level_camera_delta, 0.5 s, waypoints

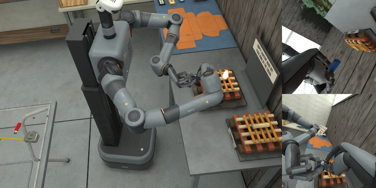R 205 940 856, -19 92 35, 40 -26 88, 0, tips 15 37 123, 25 62 125, 6 45 64, -14 43 56. L 185 968 868, 96 -24 -15, 6 -33 94, 6, tips 17 -32 123, 24 -54 125, 6 -55 124, -14 -43 56. Base. Camera 2100, -7 77 63, 100 9 0

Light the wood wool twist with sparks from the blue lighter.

R505490499497505503516t501485500i501511500m500499507r500498507 L502500502496506503494t504468486i498520491m500513493r500500500 B500500500
